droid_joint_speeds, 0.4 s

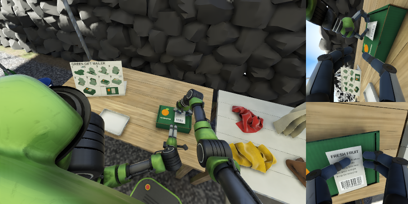R joints -29 45 41 27 -75 95, 644 117 886, 16 -17 -97, 28 -94 21, 26, tips 0 -23 130, 12 21 131, -12 20 131. L joints -45 -20 125 -33 -88 62, 442 119 990, 91 34 -24, -22 -9 -97, 24, tips 0 21 145, 12 -20 146, -12 -20 147. Torso joints 682. Base. Head 32 52. Camera 95 40 1681, 52 33 -79, 53 -85 0

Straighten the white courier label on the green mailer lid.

[0.00, -0.16, 0.29, 0.02, -0.19, 0.07, 0.70, 0.000, 0.000, 0.000, 0.000, 0.000, 0.000, 0.000, 0.000, 0.000, 0.00, 0.00, 0.00, 0.00, 0.00, 0.00, 0.81, 0.000, 0.000, 0.000, 0.000, 0.000, 0.000, 0.000, 0.000, 0.000, 0.000, 0.000, 0.000, 0.000, 0.00, 0.00]
